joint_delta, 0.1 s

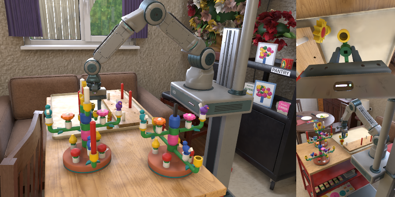R joints -13 51 -16 90 20 41 75, 630 24 65, 1 1 -100, 100 4 1, 34. Torso joints 589. Base. Camera 741 1062 493, -33 -89 -32, -94 33 4

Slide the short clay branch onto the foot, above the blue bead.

R451432482543488528536467 B500500500
